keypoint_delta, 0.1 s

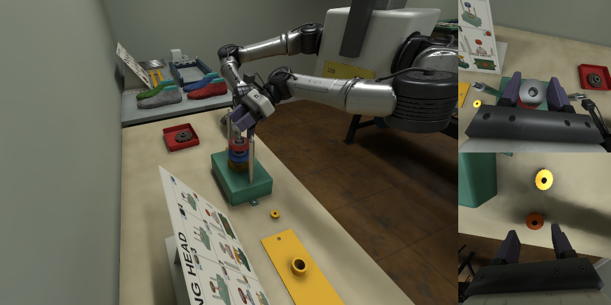R 49 501 810, 0 100 0, -72 0 69, 56. L 16 322 593, -79 54 -29, -34 0 94, 47. Base. Camera 572, -2 60 80, 100 4 0

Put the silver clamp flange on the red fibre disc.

R500505500500500500500500500 L500503500503500491497500509 B500500500
